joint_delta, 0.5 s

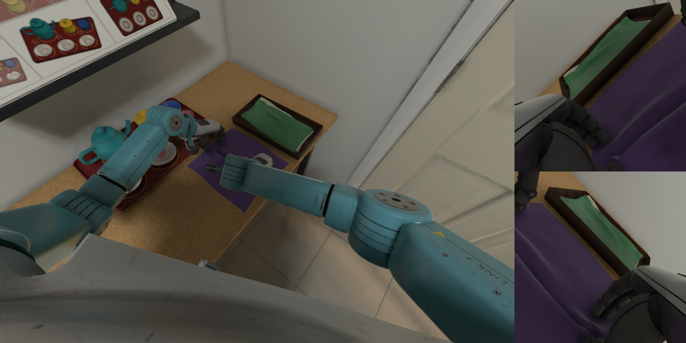R joints 55 -14 -92 60 15 -85 103, 448 102 14, 1 0 -100, 95 -31 0, 30, tips 16 29 122, 21 71 124, 4 79 124. L joints 23 27 -15 81 40 -57 -17, 532 281 14, 1 0 -100, -91 41 -1, 30, tips 16 -29 122, 21 -73 124, 4 -76 124. Torso joints 366. Base. Head 15 58. Camera 116 18 608, 51 14 -85, 26 -97 0

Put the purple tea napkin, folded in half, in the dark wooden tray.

R496497499491501507499499t500496502i500500501m500493501 L499499499494500503497499t500505503i500502501m500506501 B500500500
